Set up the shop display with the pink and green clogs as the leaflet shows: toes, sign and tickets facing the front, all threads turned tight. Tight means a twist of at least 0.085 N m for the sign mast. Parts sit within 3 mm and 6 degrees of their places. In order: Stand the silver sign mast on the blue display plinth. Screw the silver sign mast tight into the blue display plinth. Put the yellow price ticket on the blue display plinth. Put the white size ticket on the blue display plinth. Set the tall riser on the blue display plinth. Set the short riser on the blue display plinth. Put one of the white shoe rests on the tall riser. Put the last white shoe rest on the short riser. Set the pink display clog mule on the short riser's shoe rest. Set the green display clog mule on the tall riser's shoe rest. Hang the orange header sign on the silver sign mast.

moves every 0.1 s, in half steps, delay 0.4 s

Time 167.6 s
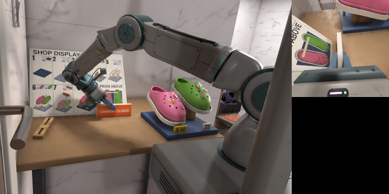C515 R470578473567568529540500408016e492495408

R520424511
R533416520
R543412528
R547412528
R551416527
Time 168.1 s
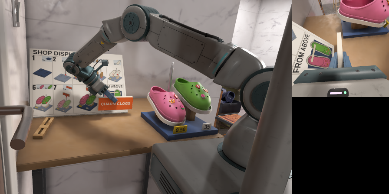C515 R472567474567568530541500409016e495489409

R555418526499500498500
R560418523
R564420522500498500500
R567422519500498500500
R569424518
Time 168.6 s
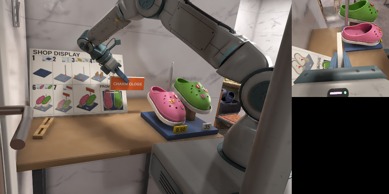C515 R484544481567568530541500409016e504472410

R571426518
R573430517
R577434514499498498500
R582440511
R585444506
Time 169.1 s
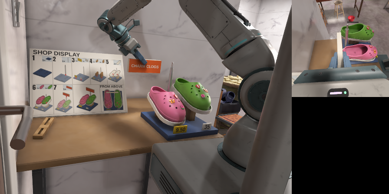C515 R501523486567568531542500409016e517456408

R584452504
R567474502
R546498502
R521514502
R506518500
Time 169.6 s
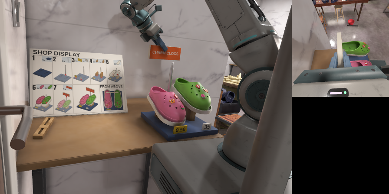C515 R523507490567567531543499410016e531444403

R500512500
hold
hold
hold
hold
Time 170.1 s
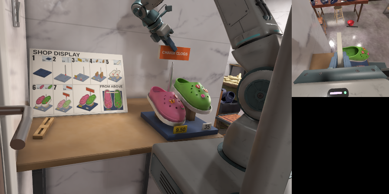C515 R531508490567567531543499410016e536440401

R500502500
R499506498501500502500
R498510499
R498510499502498501500
R498512501
R500510500
R502510499
R500510500
